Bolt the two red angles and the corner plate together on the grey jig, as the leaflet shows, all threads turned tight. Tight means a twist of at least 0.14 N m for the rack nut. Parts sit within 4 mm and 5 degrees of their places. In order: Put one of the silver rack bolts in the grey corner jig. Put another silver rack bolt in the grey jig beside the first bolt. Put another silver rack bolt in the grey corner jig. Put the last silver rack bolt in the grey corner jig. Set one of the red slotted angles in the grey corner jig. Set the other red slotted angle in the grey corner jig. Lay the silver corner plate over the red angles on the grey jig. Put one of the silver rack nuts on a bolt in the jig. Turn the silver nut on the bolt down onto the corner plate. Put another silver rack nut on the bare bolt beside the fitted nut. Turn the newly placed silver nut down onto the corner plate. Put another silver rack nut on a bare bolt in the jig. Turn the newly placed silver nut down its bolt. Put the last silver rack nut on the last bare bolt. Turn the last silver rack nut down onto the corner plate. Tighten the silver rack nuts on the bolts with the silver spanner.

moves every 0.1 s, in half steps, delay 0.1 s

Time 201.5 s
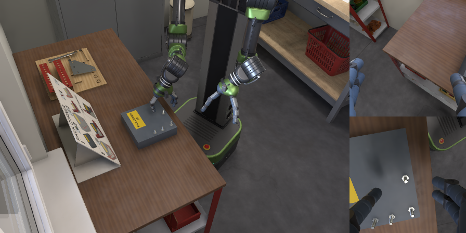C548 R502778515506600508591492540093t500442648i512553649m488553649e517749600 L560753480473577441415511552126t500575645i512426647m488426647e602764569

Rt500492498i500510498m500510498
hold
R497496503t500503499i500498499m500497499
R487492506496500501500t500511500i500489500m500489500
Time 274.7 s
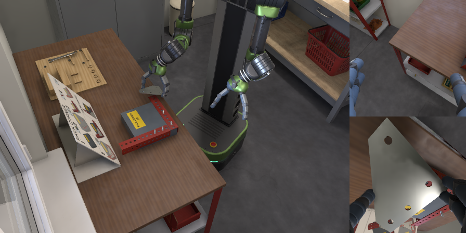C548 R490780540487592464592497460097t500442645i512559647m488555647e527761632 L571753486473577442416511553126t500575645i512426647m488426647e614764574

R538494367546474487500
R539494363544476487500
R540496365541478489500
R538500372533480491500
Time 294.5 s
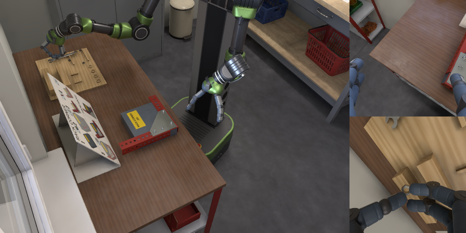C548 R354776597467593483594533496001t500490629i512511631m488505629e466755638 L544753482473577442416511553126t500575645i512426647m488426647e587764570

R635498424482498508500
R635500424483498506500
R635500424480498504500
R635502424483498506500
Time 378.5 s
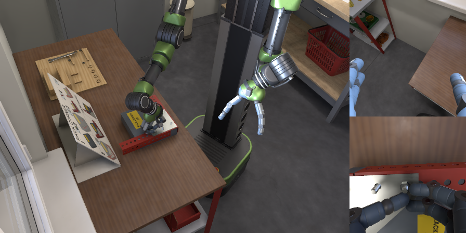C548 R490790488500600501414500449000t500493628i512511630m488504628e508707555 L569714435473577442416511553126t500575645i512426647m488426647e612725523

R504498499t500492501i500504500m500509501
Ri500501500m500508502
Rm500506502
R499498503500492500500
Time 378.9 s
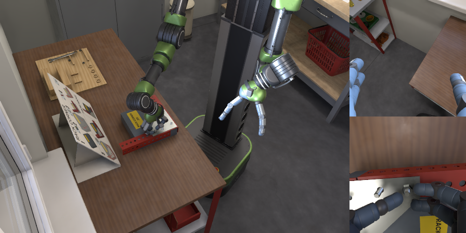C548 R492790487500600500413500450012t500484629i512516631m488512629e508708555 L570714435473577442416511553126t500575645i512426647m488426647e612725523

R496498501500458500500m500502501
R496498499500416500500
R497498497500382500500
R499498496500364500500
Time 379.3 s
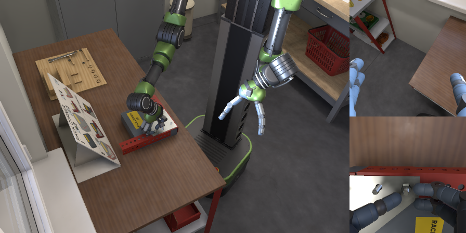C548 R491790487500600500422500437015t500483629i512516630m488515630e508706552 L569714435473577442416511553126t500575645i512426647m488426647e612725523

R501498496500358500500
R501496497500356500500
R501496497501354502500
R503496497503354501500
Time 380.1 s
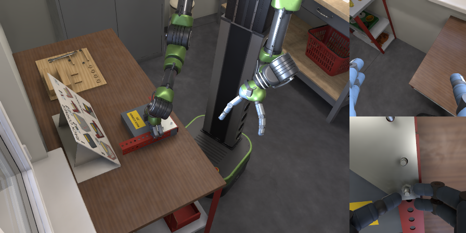C548 R491790485501600499547499412015t500483629i512516630m488515630e518707551 L569714435473577442416511553126t500575645i512426647m488426647e612725523

Rt500504500i500495500m500495500
R499498504501494502500t500504500i500500499m500495500
Rt500504500i500500499m500495500
R499500504500510500500t500504500m500495500
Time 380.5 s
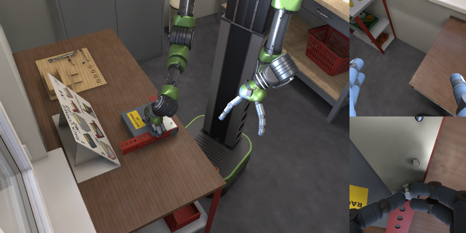C548 R491790485500600500574500433005t500488629i512513632m488509630e520710555 L570714435473577442416511553126t500575645i512426647m488426647e612725523

R499500504500544500500t500504500m500497500
R498500507499584498500t500501499i500497499m500500499
R498500507500616500500t500503497i500495497m500499498
R499500509500634500500t500506495i500493496m500497497
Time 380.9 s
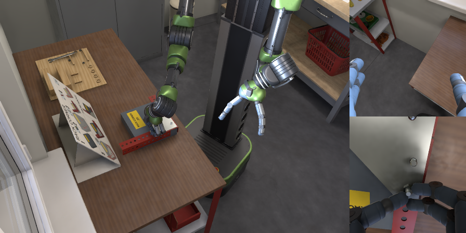C548 R491790485500600500562500422000t500492629i512513631m488505630e519708552 L569714435473577442416511553126t500575645i512426647m488426647e612725523

R499498511502640499500
R500498513502642499500t500507496i500493497m500497499
R504496513501642497500
R506496513501642497500
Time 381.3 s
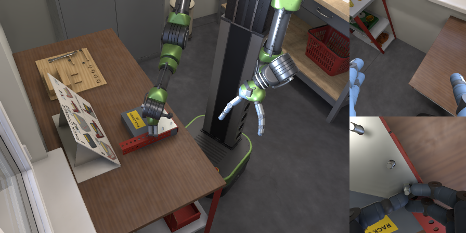C548 R490791486500600499497499400000t500492628i512512630m488502628e512702546 L569714435473577442416511553126t500575645i512426647m488426647e612725523

R509496510501642497500
R511496507501636497500t500504497i500495498
R512496504499602498500t500501500i500499500m500499500
R511496503499564498500t500498500i500502500m500501500
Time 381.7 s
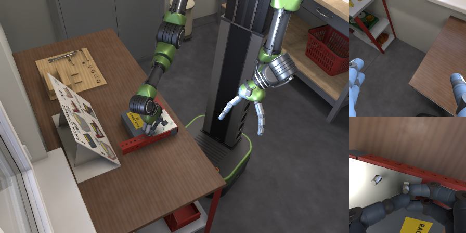C548 R490791488499600500431500428000t500494628i512511630m488502628e508704551 L569714435473577442416511553126t500575645i512426647m488426647e612725523

Rt500496501i500503501m500502500
Rt500494501i500504500m500503500
Rt500494501i500505500m500504500
Rt500492501i500505500m500510501
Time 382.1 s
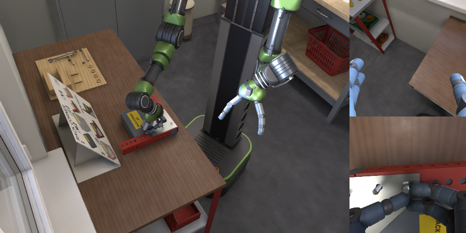C548 R491790488501600500414501449000t500492628i512513630m488504629e508707555 L569714435473577442416511553126t500575645i512426647m488426647e612725523

R498498501i500502501
Rt500496501i500499501m500507502
Ri500499500m500504501
hold
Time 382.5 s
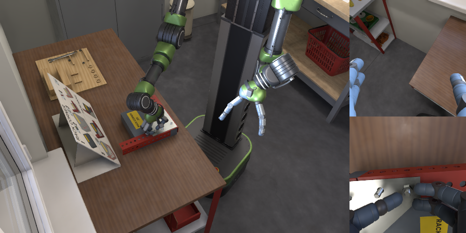C548 R492790487500600500414500450013t500484629i512517631m488513629e508707555 L570714435473577442416511553126t500575645i512426647m488426647e613725523

R499498503500476500500
R498498501500436500500
R497498497500396500500
R499498496500368500500
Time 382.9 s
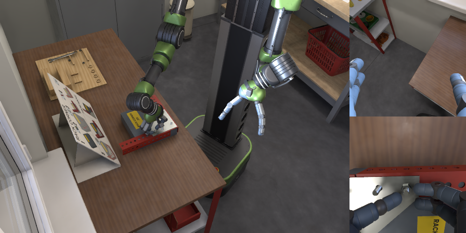C548 R491790487500600500419500442014t500484629i512516631m488515630e508706553 L569714435473577442416511553126t500575645i512426647m488426647e612725523

R499498496500356500500
R501496497500352500500
R501496497500352500500
R503496497501352502500
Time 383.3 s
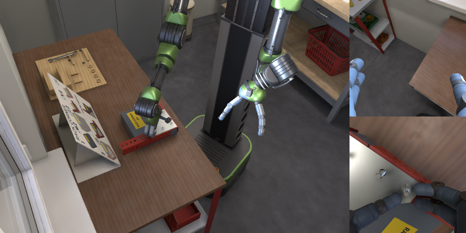C548 R490791486500600499466499406014t500484629i512516630m488515630e510702546 L569714435473577442416511553126t500575645i512426647m488426647e612725523

R503496497501352502500
R504498499501352502500
R504496499503374501500t500505500i500495500m500495500
R503498503503416503500
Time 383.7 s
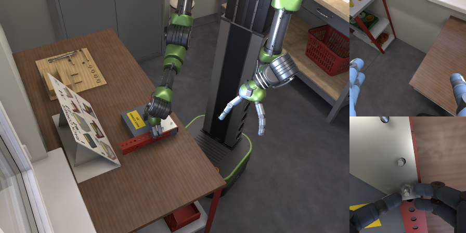C548 R491790485501600499550498413014t500484629i512516630m488515630e517707551 L569714435473577442416511553126t500575645i512426647m488426647e612725523

Rt500505500i500495500
R499498504501486502500t500505500i500499500m500495500
R499500504t500505500i500500499m500495500
R499498504500504500500t500505500m500495500
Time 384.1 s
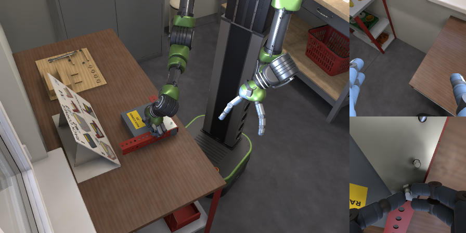C548 R491790485500600500577500437005t500489629i512513631m488510630e520710555 L570714435473577442416511553126t500575645i512426647m488426647e612725523

R499498504498526501500t500500499i500498499m500501500
R497498505498566501500t500502498i500495498m500499499
R498500507500604500500t500505496i500493497m500497498
R497500509500630500500t500507495i500492496m500495497
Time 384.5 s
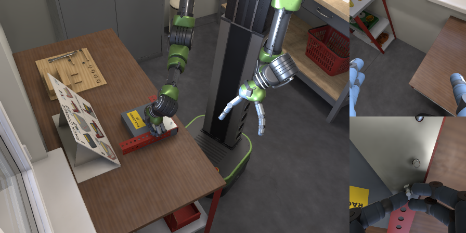C548 R491790485500600500570500429001t500491629i512513631m488507630e520710554 L569714435473577442416511553126t500575645i512426647m488426647e612725523

R497498509502640499500t500506496i500494497m500497498
R499498511502644499500i500493497
R502498512501646497500t500507496
R504498511501646497500i500493496
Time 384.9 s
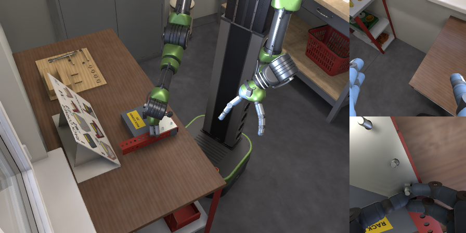C548 R490790486500600499509499400000t500492628i512513631m488504628e513702547 L569714435473577442416511553126t500575645i512426647m488426647e612725523

R508498512501646497500
R509496510501646497500
R511496507499624498500t500502499i500497499
R509496503499584498500t500499501i500500501
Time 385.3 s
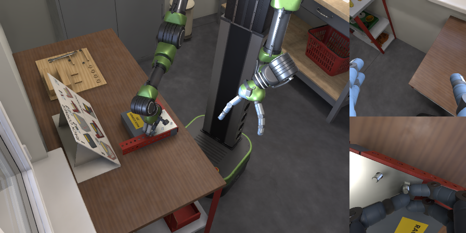C548 R490791487499600500438499422000t500494628i512511630m488504628e508704549 L569714435473577442416511553126t500575645i512426647m488426647e612725523

R509496501t500497501i500502501m500501500
R508496499499518498500t500495500i500504500m500503500
Rt500494500i500505500m500504500
Rt500490501i500506500m500508501
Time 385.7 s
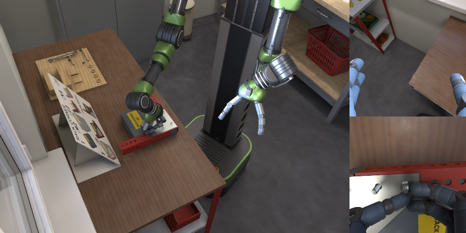C548 R491790488500600501414500449000t500493627i512512630m488505628e508707555 L569714435473577442416511553126t500575645i512426647m488426647e612725523

Ri500502501m500508502
Rt500495501m500507502
Rt500498501i500499500
R497498503498478501500
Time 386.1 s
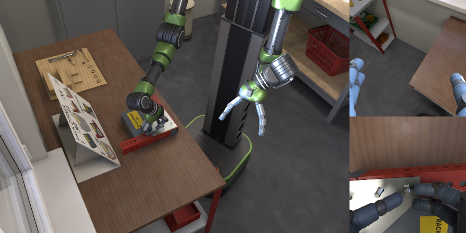C548 R492790487501600500414501450013t500484628i512517631m488513630e508707554 L570714435473577442416511553126t500575645i512426647m488426647e613725523

R496498499498438501500
R497498497498398501500
R497498497500372500500
R499498496501360502500
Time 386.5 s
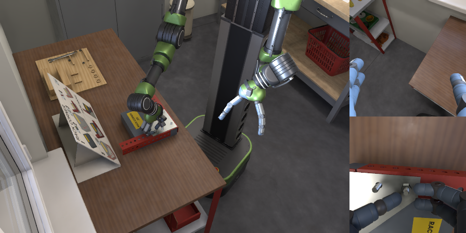C548 R491790487500600499422500437015t500483629i512516631m488515630e508705551 L569714435473577442416511553126t500575645i512426647m488426647e612725523

R501498496503356501500
R503498497503354501500
R503496497502354499500
R502496499503378501500t500505500i500495500m500496500
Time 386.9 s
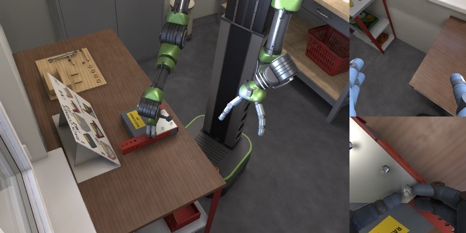C548 R490791486500600499492499400015t500483629i512516631m488515630e512702546 L569714435473577442416511553126t500575645i512426647m488426647e612725523

R501496502503418501500
R501496502501460502500t500505500i500495500m500495500
R499498504t500505500i500495500m500495500
R499500504500498500500t500505500i500500499m500495500
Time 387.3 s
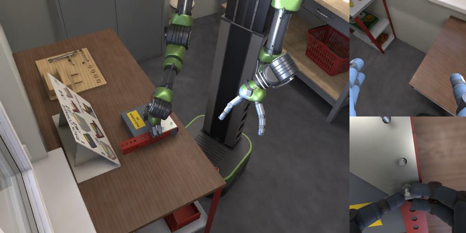C548 R491790485500600500543500410007t500488629i512512631m488512630e517705549 L570714435473577442416511553126t500575645i512426647m488426647e612725523

R499500504500502500500t500505500i500500499m500495500
R499500504500526500500t500499500m500495500
R500498506498564501500t500501498i500495498m500499499
R500498506500602500500t500504497i500492497m500499498
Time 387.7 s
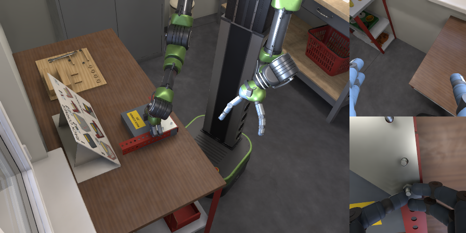C548 R491790486500600500542500409000t500492629i512513631m488506630e517705549 L569714435473577442416511553126t500575645i512426647m488426647e612725523

R499498511500626500500t500508495i500492496m500498497
R499498511501636497500t500506497i500493497
R502498512501640497500t500507496i500492496
R506498511501640497500t500507496
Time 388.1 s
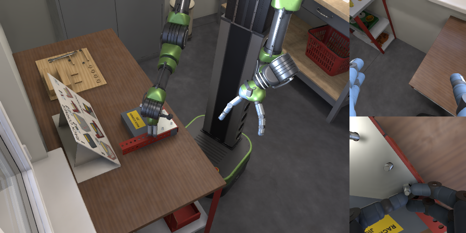C548 R490790486500600499487499401000t500492629i512512631m488504628e512702546 L569714435473577442416511553126t500575645i512426647m488426647e612725523

R509498510502642499500m500499500
R511498507499620498500t500503498i500497499
R509496503499582498500t500499500i500501500m500501500
R509496501499544498500t500497501i500502501m500502500
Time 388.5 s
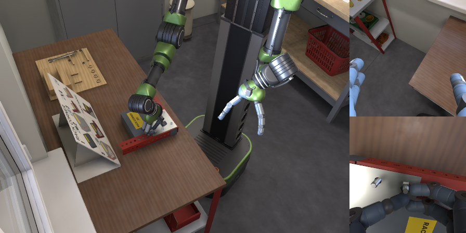C548 R490790488499600500425500434000t500494628i512511630m488504628e508705552 L569714435473577442416511553126t500575645i512426647m488426647e612725523

Rt500495501i500504500m500503500
Rt500493501i500505500m500504500
Rt500490501i500505500m500508501
Rt500493501i500502500m500508502
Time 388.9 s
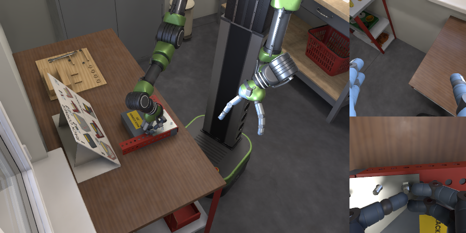C548 R491790488501600500414501450003t500490628i512514631m488506628e508707555 L569714435473577442416511553126t500575645i512426647m488426647e612725523

hold
Ri500499500m500504502
R497500503500476500500
R496500501500434500500
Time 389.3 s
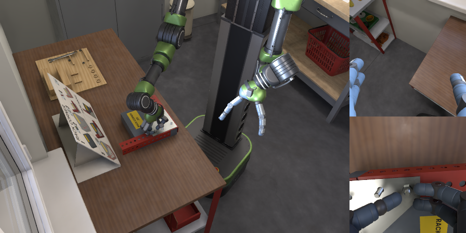C548 R492790487500600500414500450014t500483629i512516631m488514629e508707555 L570714435473577442416511553126t500575645i512426647m488426647e612725523

R497498497498392501500
R497498497500366500500
R498496494500354500500
R501496496503350501500
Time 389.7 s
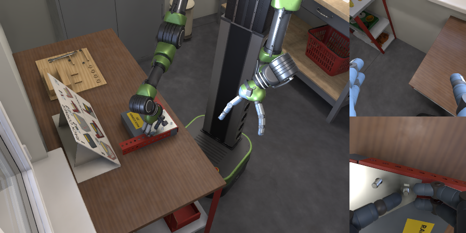C548 R491790487500600499435499424015t500483629i512516631m488515630e508703549 L569714435473577442416511553126t500575645i512426647m488426647e612725523

R503496497503348501500
R503496497501346502500
R504498499501346502500
R504498499501346502500
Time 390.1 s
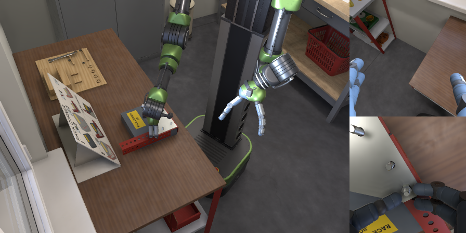C548 R491790486500600499506499400015t500483629i512516631m488515630e514703547 L569714435473577442416511553126t500575645i512426647m488426647e612725523

R504496501503372501500t500505500i500495500m500495500
R503496503503416501500
Rt500505500i500495500m500495500
R499500504501486502500t500505500i500499500m500495500
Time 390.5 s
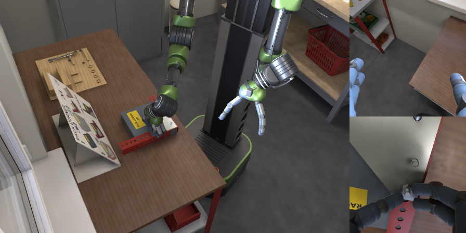C548 R491790485501600500576499435008t500487629i512513631m488512631e520710555 L570714435473577442416511553126t500575645i512426647m488426647e612725523

Rt500505500i500500499m500495500
R499500504500502500500t500505500m500495500
R499500504500526500500t500500499i500498499m500500499
R497500505500568500500t500502498i500495498m500499499
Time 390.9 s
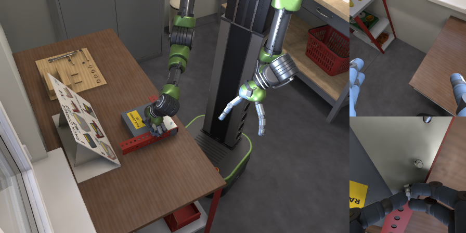C548 R491790485500600500580500440001t500491630i512514631m488507631e521711556 L569714435473577442416511553126t500575645i512426647m488426647e612725523

R498498507500608500500t500505496i500492497m500497498
R496498508500632500500t500507495i500492496m500496497
R497498511500644500500
R497498511502648499500i500492497m500498499
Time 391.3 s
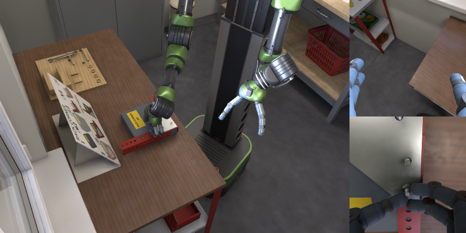C548 R491790485500600499556499417000t500491629i512512631m488505629e517706550 L569714435473577442416511553126t500575645i512426647m488426647e612725523

R502498512502650499500t500507496
R504496513501650497500i500492496
R508496512501650497500
R510496511501648497500
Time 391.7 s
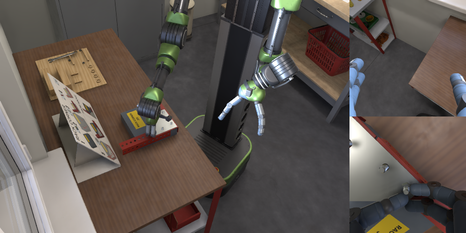C548 R490790486499600499473499404000t500492628i512511630m488503628e510702546 L569714435473577442416511553126t500575645i512426647m488426647e612725523

R511496507501626497500t500502499i500497499
R512496504501586497500t500499501i500500501
R509496501499546498500t500497501i500502501m500501500
R508496499t500495501i500504500m500503500
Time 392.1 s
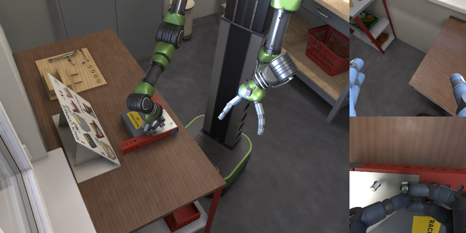C548 R490790488500600501418500443000t500494628i512511630m488503628e508706553 L569714435473577442416511553126t500575645i512426647m488426647e612725523

Rt500493501i500505500m500504500
R505498496498502501500t500491501i500505500m500509501
Rt500493501i500502500m500509502
Rm500507502
